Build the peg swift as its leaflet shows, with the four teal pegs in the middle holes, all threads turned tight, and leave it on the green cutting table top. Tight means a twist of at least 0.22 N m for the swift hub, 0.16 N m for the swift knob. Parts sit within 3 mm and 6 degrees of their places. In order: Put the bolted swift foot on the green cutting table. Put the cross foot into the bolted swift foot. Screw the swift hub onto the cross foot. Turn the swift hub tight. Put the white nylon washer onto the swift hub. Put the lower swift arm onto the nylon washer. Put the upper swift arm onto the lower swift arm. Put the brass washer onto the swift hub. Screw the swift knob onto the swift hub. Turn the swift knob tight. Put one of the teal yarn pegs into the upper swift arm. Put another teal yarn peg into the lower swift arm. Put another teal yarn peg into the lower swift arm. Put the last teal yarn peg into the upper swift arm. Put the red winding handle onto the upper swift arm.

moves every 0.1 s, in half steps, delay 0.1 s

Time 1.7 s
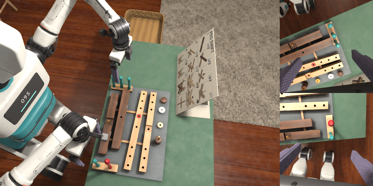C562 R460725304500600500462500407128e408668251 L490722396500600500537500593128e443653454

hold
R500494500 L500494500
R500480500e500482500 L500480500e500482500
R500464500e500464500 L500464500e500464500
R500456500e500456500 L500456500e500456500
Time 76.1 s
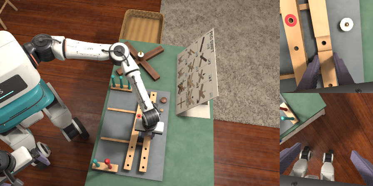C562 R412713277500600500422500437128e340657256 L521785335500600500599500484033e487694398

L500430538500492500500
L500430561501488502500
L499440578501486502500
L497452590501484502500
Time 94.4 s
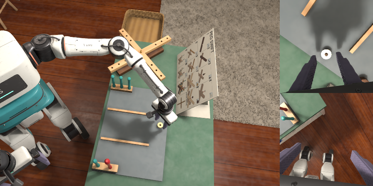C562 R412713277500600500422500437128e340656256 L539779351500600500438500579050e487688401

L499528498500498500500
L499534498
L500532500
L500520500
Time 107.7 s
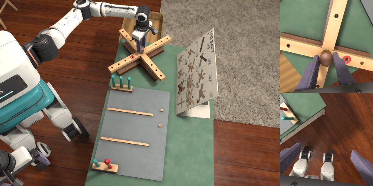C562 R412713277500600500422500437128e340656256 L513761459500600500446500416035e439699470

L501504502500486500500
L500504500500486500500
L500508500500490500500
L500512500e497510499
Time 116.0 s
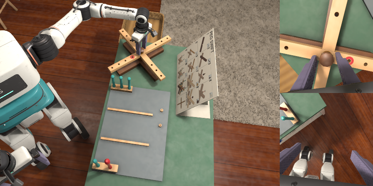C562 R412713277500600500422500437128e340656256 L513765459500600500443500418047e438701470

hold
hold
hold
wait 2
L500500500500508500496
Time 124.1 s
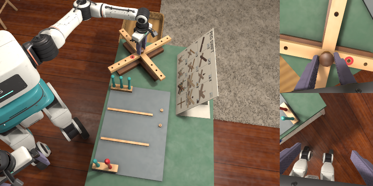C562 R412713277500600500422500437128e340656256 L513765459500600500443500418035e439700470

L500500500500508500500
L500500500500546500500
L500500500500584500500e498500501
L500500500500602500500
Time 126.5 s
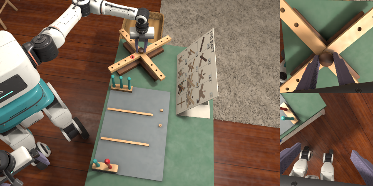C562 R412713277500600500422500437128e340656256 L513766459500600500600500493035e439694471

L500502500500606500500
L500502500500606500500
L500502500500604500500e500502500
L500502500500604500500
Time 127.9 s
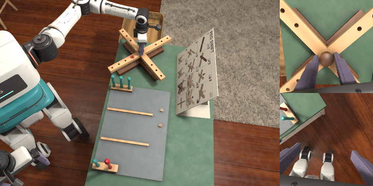C562 R412713277500600500422500437128e340656256 L513766459500600500502500400047e439692471

hold
L500500500500494500500
L500500500500460500500
L500500500500424500500e502506499
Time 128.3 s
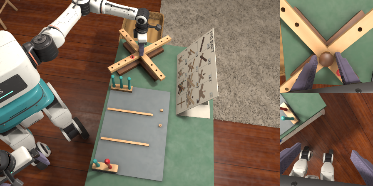C562 R412713277500600500422500437128e340656256 L513766459500600500508500400047e439692471

L500500500500410500500
L500500500500408500500
L500498500500406500500e502502499
L500500500500406500500
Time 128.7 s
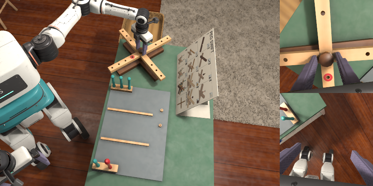C562 R412713277500600500422500437128e340656256 L513766459500600500569500428047e439693471

L500500500500408500500
L500500500500408500500e502504499
L500500500500406500500
L500500500500406500500e502506499
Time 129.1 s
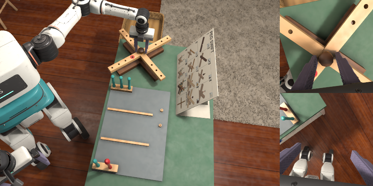C562 R412713277500600500422500437128e340656256 L513766459500600500600500491047e439693471

L500498500500408500500
L500498500500408500500
L500500500500406500500e504504499
L500500500500414500500
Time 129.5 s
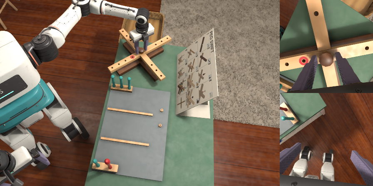C562 R412713277500600500422500437128e340656256 L513766459500600500581500559047e439694471

L500500500500448500500
L500500500500482500500
hold
hold
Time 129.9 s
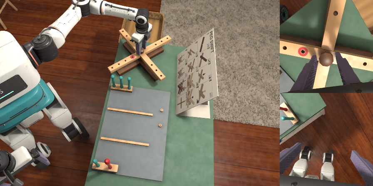C562 R412713277500600500422500437128e340656256 L513766459500600500557500582047e439694471

L500500500498500501484
hold
hold
hold
L500500500502508499500
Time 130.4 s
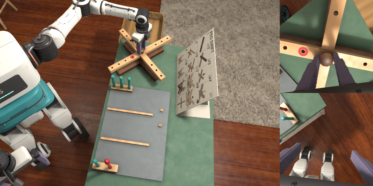C562 R412713277500600500422500437128e340656256 L513766459500600500557500582035e439695471

L500502500500544500500e502502499
L500502500500582500500
L500502500502600499500
L501504502500602500500e502498499
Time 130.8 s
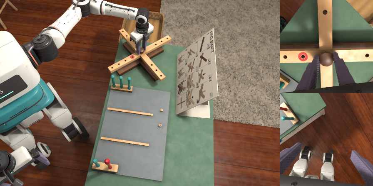C562 R412713277500600500422500437128e340656256 L513766459500600500581500559035e439694471

L501504502500602500500
L501504502500600500500e500500500
L501506502500586500500
L501506502500568500500
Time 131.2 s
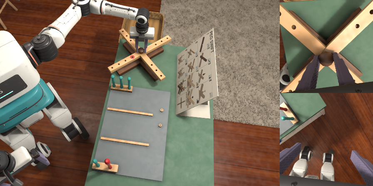C562 R412713276500600500422500437128e340656256 L513766459500600500599500485035e439694471

L501506502500562500500
L503506501500562500500
L503506501500562500500e500502500
L502506499501558497500
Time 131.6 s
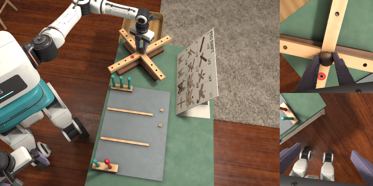C562 R412713276500600500422500437128e340656256 L513766459499600500580500440035e439693471

L500506500500536500500
L500504500
hold
hold
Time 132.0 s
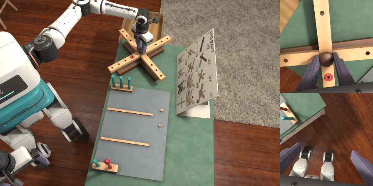C562 R412713277500600500422500437128e340657257 L513766459500600500561500421035e439693471

L500504500500502500510
L500504500500502500509
hold
hold
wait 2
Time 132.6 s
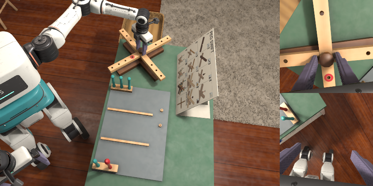C562 R412713277500600500422500437128e340657257 L513767459500600500560500420044e439693471

L500488500
L500470500
L498446494500498500500
L496424489499494503500
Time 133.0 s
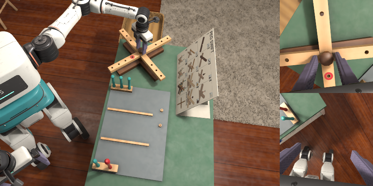C562 R412713277500600500422500437128e340657257 L513763459500600500560500420044e439692471

L488428472496488506500
L482456447491478510500
L476482430489472512500e511508494
L475496426488470515500
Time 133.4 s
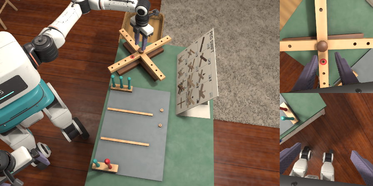C562 R412713277500600500422500437128e340657257 L511749453496600496568499427044e440690471

L475500426486470513500
L475502426485470511500
L474502424484470510500
L476502424482470510500
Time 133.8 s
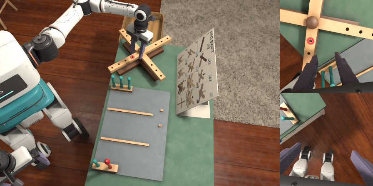C562 R412713277500600500422500437128e340656256 L505749436490598484583500444044e441691470

L477500426482470510500
L477502426482470508500
L479504427483470506500e487520505
L480506429482472504500
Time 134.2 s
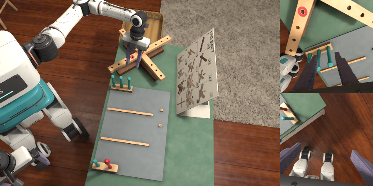C562 R412713277500600500422500437128e340656256 L500749419488595469594500465044e440693471

L484512440484476503500
L489518461491484503500
L495518479494492502500
hold
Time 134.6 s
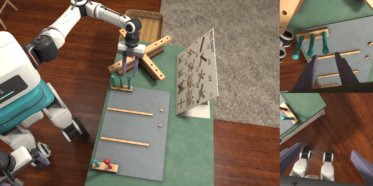C562 R412713277500600500422500437128e340657257 L496752406492591459598500482044e437696472

hold
hold
L500500500
L500502500500498500495
L500516500
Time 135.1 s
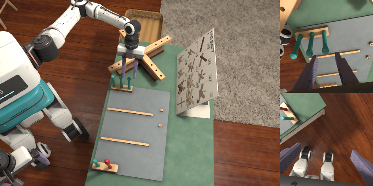C562 R412713277500600500422500437128e340657257 L496753405493590457599500484044e436696472

L500528500
L500534500
L500532500
L500518500
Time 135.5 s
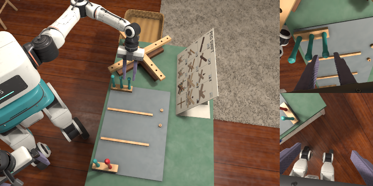C562 R412713277500600500422500437128e340657257 L496759405493590457599500484039e436697472

hold
hold
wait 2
L500502500500500500461
hold
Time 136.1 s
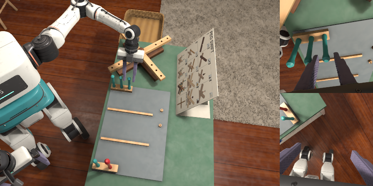C562 R412713277500600500422500437128e340657257 L496761405493590457599500484039e436697472

hold
hold
hold
hold
L500488500
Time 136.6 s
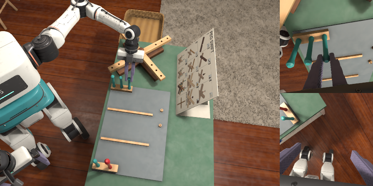C562 R412713277500600500422500437128e340657257 L496761405493590457599500484017e436697472

L500468500
L504446507500498500500e498502501
L513426519500492500500
L526424538500482500500
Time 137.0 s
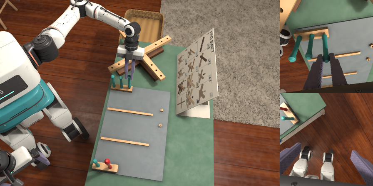C562 R412713277500600500422500437128e340657257 L497754406494590457599500485017e436697472

L539440559500472500500
L552456571498466501500
L556470576500464500500
L554480577502464499500e500500500
